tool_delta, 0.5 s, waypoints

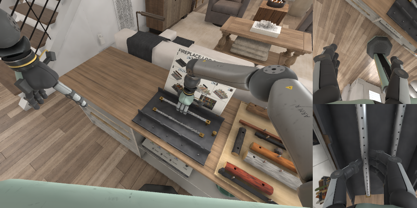R 170 679 480, -1 100 -1, -56 -2 -83, 12, tips 0 -13 143, 23 16 146, 0 16 146, -23 16 146. L -314 349 273, 0 100 0, 100 0 -8, 126, tips 0 76 145, 23 -74 147, 0 -74 147, -23 -74 147. Base. Camera 731, 0 80 60, 100 0 0

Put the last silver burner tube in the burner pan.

R501498500488500500488t500519491i500488496m500487495r500488496 L500500500 B500500500
